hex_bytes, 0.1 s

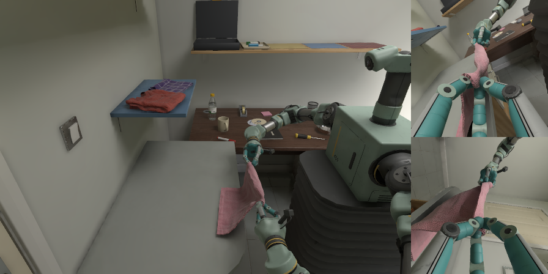R 205 614 868, -15 9 -98, -41 -91 -2, 0, tips 0 0 145, 1 9 149, -12 0 149. L 188 614 606, -1 8 100, 100 0 1, 0, tips 0 7 148, 9 -6 149, -6 -3 149. Base. Camera 1543, -1 48 88, 100 2 0

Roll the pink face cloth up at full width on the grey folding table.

800800800800800800CB78008008008008008008008008008048007FB800800800DDE800800800800800800800800800800800800
